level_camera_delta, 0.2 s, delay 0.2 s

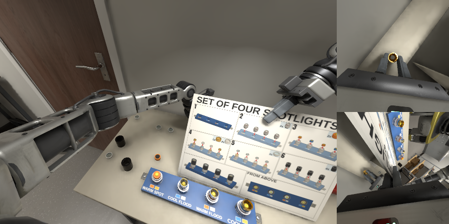R 281 268 273, -64 74 -23, -28 -50 -82, 3. L 158 458 433, 46 88 6, 12 0 -99, 25. Base. Camera 509, 0 67 74, 100 0 0

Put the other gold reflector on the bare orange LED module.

R499499500499500500497 L419476450499519497494 B500500500
